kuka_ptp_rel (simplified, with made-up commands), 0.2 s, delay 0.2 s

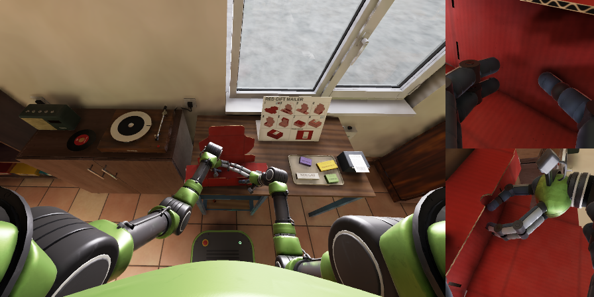R joints 3 -13 101 26 -78 -71, 450 -72 124, 39 84 -37, 16 34 93, 126, tips 0 -86 140, 12 74 147, -12 74 147. L joints -22 15 68 -9 -87 -60, 520 -5 32, 7 -49 -87, -10 86 -50, 39, tips 0 28 145, 12 -28 147, -12 -28 147. Torso joints 714. Base. Head 0 58. Camera 98 -2 946, 53 0 -85, 0 -100 0

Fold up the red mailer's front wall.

R: PTP_REL {A1 6.96, A2 1.58, A3 -3.18, A4 1.36, A5 -3.03, A6 -8.01}
R: GRIP(125.6)
R: SET_thumb({thumb_x 0.0, thumb_y 4.9, thumb_z 2.7})
L: GRIP(70.9)
